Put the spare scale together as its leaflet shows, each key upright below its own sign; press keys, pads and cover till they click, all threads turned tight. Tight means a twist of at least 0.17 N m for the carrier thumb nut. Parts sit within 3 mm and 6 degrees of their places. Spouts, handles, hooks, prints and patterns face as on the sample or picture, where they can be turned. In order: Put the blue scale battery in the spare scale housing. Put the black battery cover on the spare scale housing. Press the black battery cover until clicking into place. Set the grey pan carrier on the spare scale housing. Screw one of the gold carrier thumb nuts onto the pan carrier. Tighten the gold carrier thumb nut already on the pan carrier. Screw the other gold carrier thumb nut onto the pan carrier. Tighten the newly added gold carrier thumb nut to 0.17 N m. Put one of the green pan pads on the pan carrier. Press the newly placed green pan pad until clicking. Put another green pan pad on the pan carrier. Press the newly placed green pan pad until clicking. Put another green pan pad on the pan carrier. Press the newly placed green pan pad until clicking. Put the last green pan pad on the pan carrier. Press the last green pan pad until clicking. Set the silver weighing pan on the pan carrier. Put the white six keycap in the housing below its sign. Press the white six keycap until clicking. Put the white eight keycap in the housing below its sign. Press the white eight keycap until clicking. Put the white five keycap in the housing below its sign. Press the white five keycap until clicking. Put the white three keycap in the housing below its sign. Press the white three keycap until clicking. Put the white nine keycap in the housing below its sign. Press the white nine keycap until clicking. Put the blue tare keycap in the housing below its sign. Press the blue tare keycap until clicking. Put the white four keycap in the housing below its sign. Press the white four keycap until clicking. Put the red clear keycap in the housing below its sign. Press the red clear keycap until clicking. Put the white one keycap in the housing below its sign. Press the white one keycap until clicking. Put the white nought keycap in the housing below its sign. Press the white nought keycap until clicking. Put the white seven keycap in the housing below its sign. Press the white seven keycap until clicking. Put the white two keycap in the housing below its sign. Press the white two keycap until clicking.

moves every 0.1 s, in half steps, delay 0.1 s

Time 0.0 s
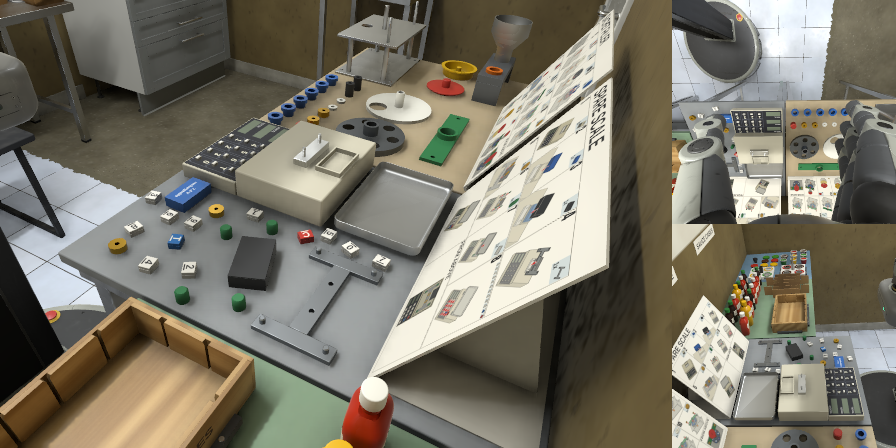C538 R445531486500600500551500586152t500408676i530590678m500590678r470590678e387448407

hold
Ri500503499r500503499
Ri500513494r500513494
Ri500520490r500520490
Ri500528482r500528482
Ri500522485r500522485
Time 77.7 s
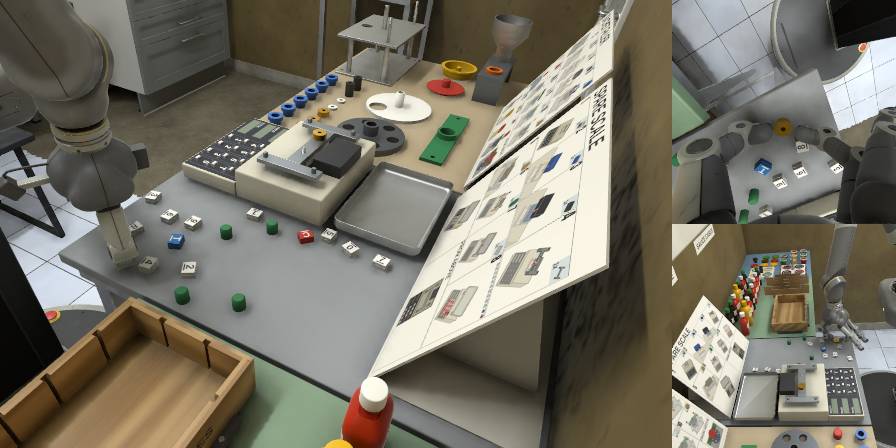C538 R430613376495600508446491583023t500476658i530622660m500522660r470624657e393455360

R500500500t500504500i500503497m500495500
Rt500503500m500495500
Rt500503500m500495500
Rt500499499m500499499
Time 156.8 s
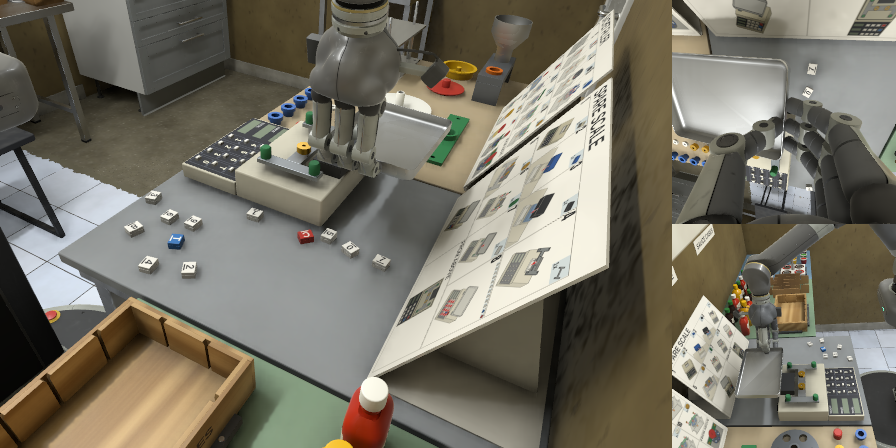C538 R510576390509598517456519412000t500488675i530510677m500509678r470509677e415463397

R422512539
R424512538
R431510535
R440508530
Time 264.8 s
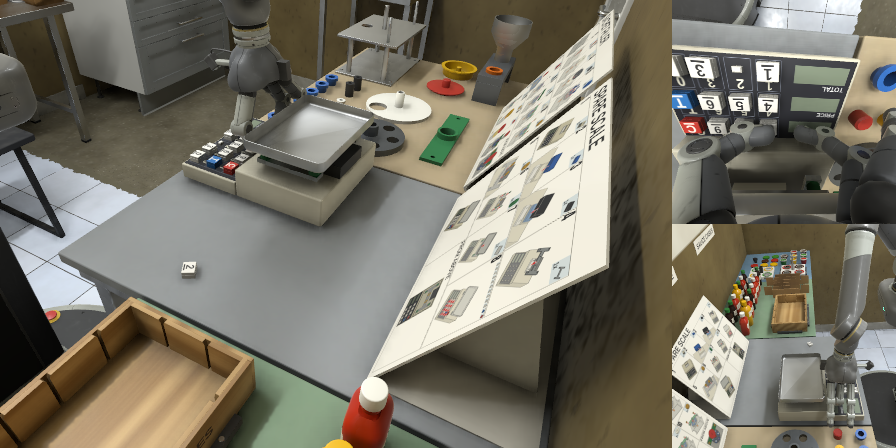C538 R477604446511599499544496590022t500477657i530624657m500522660r470625657e418466397

R465472457502496500500
R445476434502492500500t500499501
R433490421504486503500t500501497
R430502415501480504500t500502496
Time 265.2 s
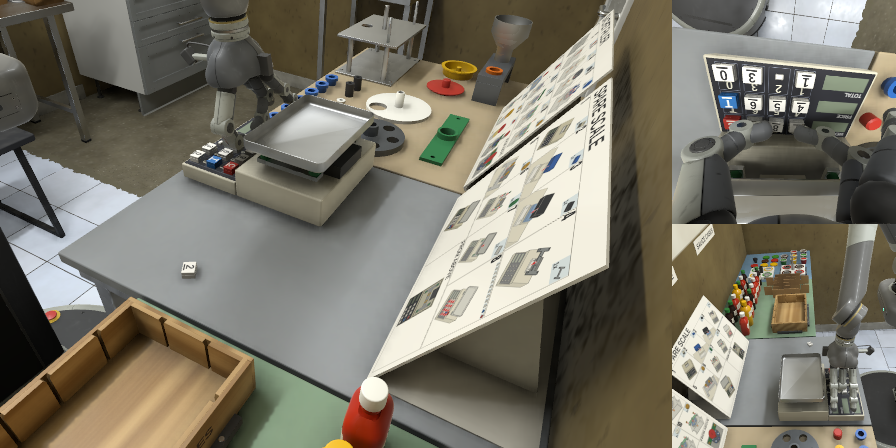C538 R466600433511599501538495592026t500474662i530624657m500522660r470625657e408458388

R433508409501476504500t500501496
R438508404501476506500
R453506396499476506500t500500499
R468506391499478506500
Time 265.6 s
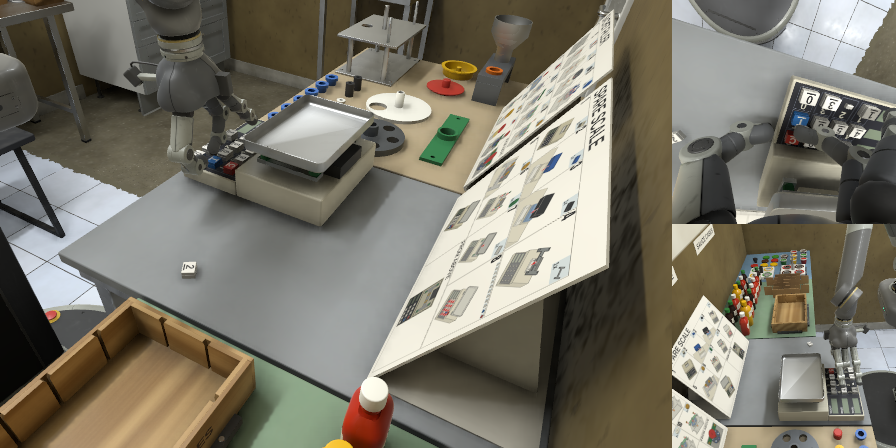C538 R453601411508600503521495598024t500475658i530624657m500522660r470625657e398453377

R483508387499478506500
R494508385499476506500
R500508384499476506500
R505508387499478506500e488520427
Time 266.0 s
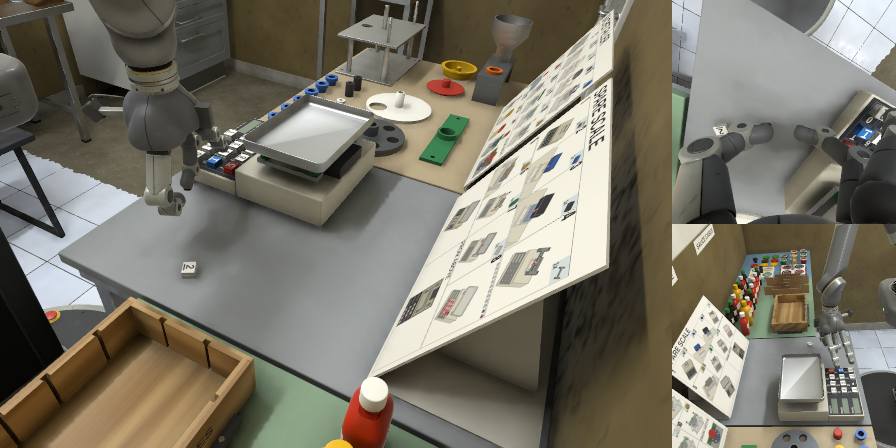C538 R451603386503600504503496600024t500475658i530624657m500522660r470625657e394455362

R514512397499482506500
R526518411497486504500
R529520440498492502500
R528516468498496500500
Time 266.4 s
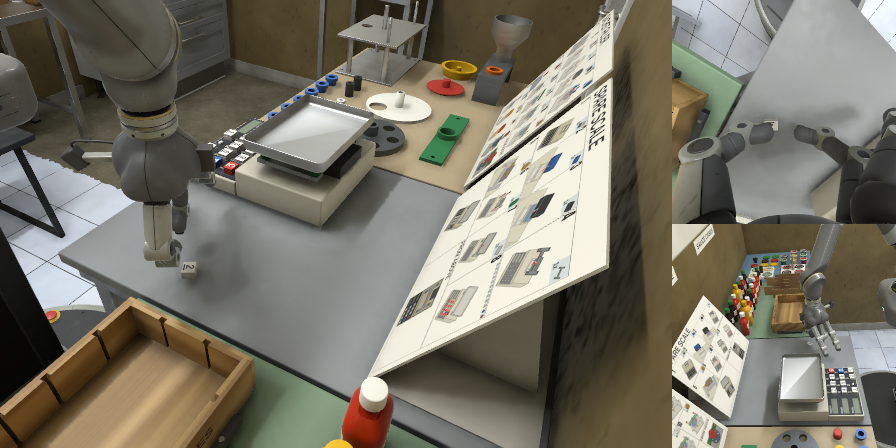C538 R455606367500600505492495600024t500475658i530624657m500522660r470625657e395461349

R517508487
hold
hold
hold
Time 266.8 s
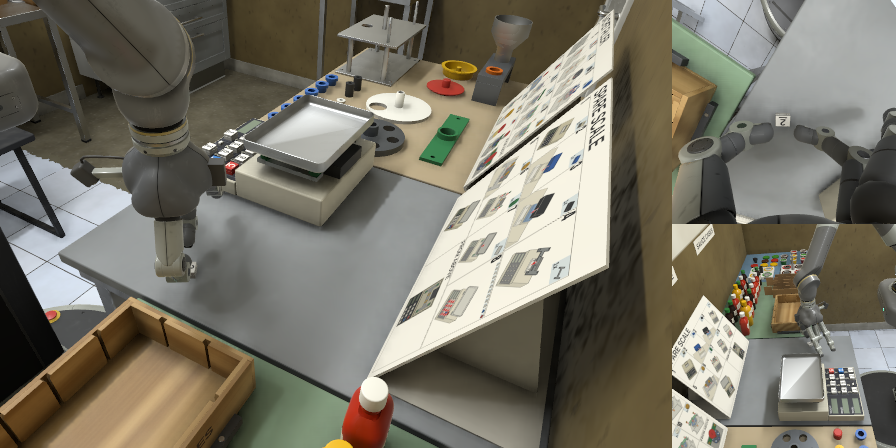C538 R458607366500600504491496600024t500475658i530624657m500522660r470625657e397462348

R502508502
R504516503500498500500
R504520503
R500520502
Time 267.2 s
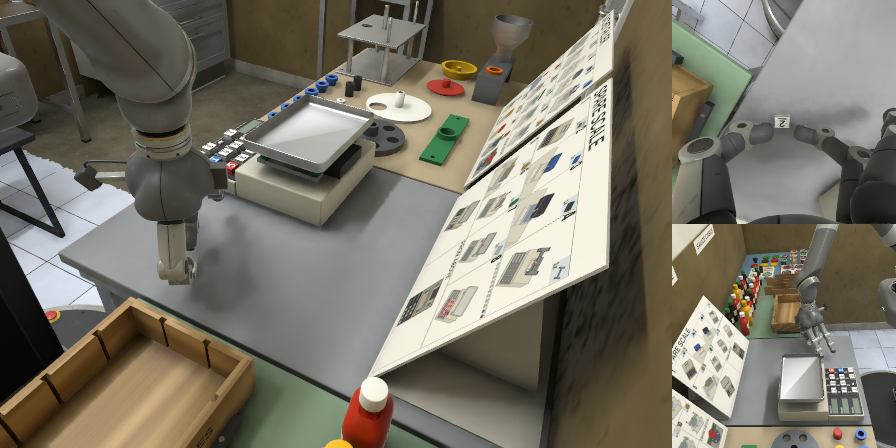C538 R458610366500600504490496599024t500475658i530624657m500522660r470625657e399464347

R498518502
R500514500t500504500m500495500
R500508500t500505500
R500504500m500495500
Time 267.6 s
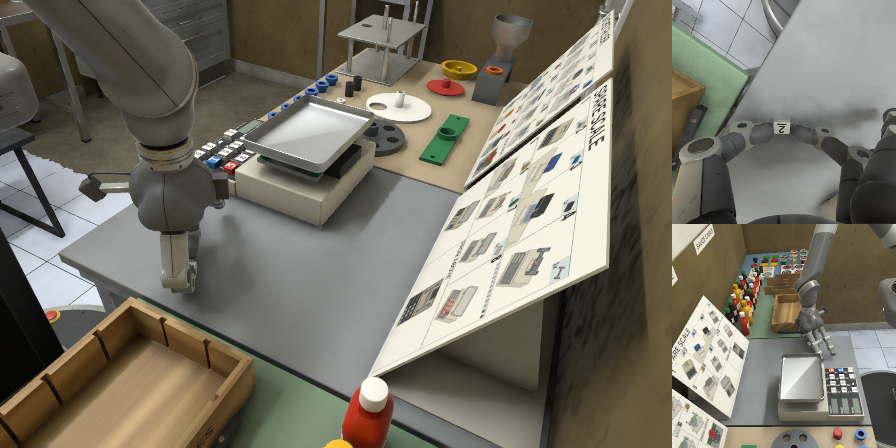C538 R458613366500600504490496599019t500477658i530624657m500519660r470625657e401465347

Rt500504500m500495500
Rt500503500m500495500
Rt500500499i500499501m500498499r500499501
Ri500496504m500497498r500496503
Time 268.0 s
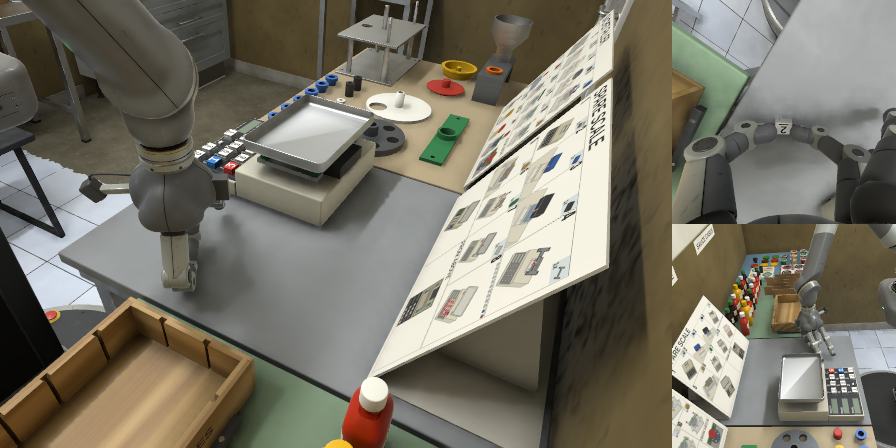C538 R458613366500600504490496599015t500479659i530624657m500517661r470625657e401465347

Ri500495505r500495504
Rt500502499i500493506m500497499r500494505
R498498500i500495504r500493505
R493484505i500498501r500494505
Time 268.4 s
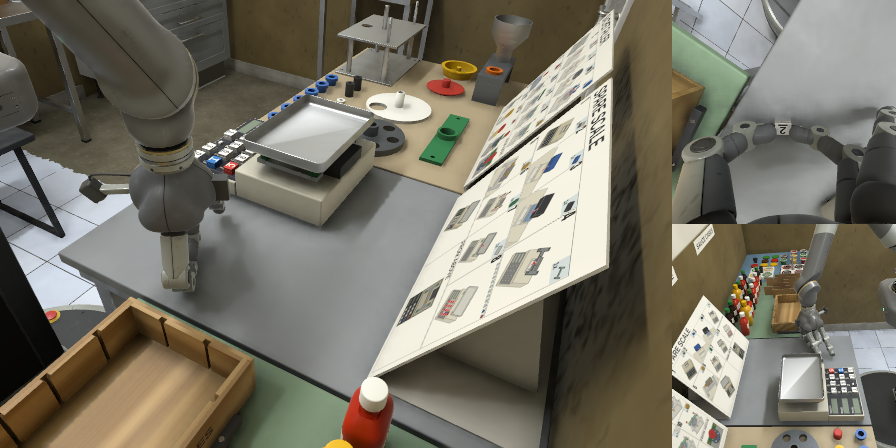C538 R458613366500600504490496599014t500479658i530618663m500516660r470618662e401465347

R486466512500502500500i500498501
R478444531500506500500i500497502r500498502
R474434554500512500500
R481446584500520500500
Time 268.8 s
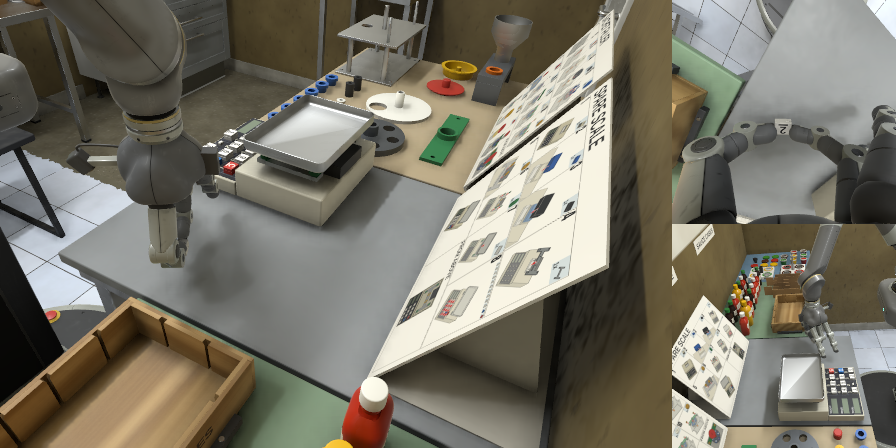C538 R454603373501600504495496600014t500479658i530615665m500517661r470614666e393457354

R493468608500526502500
R502486618500528502500i500499501r500501499
R507494621502528502500
R509496623502528500500
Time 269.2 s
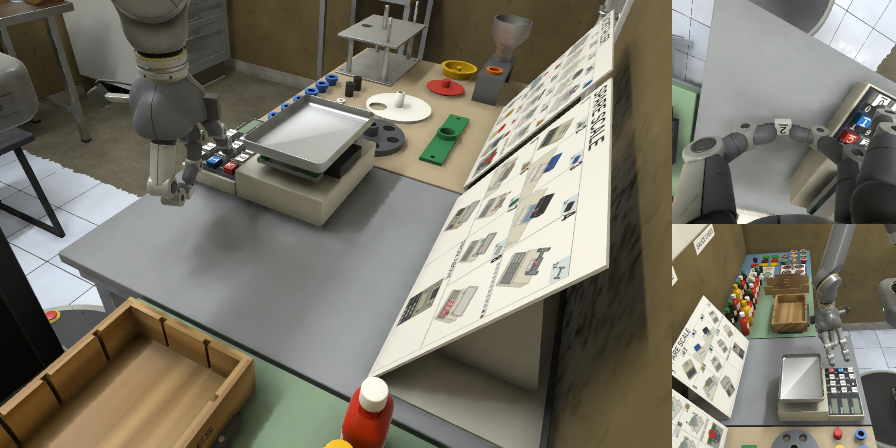C538 R453598398501600503516497599014t500479658i530614666m500517661r470614666e395453368

R509498621502528500500m500497498r500499501
R507498623502528500500
R507496621500526500500
R507500613500522498500r500501499
